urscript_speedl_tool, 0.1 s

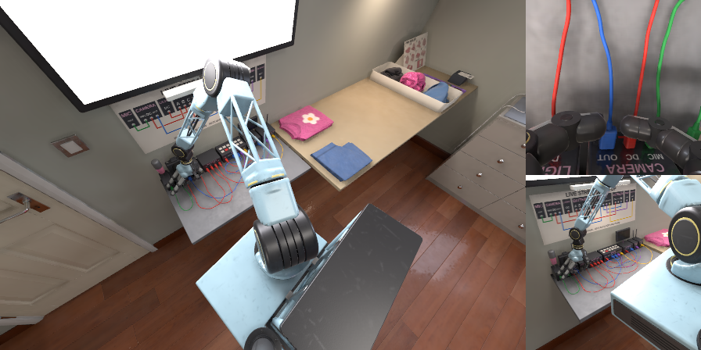R -425 951 639, -14 99 -5, -76 -14 -64, 13, tips 0 -19 158, 30 125 157, 0 17 160, -30 125 157. Base. Camera 995, 0 81 59, 100 0 0

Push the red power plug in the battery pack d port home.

speedl(in_tool([0.011, -0.003, -0.045, 0.00, 0.00, 0.00]), a=5)
rq_move(232)
set_thumb([0.000, 0.000, 0.000])
set_index([0.000, 0.000, 0.000])
set_middle([0.000, 0.000, 0.000])
set_ring([0.000, 0.000, 0.000])
set_base([0.000, 0.000, 0.00])
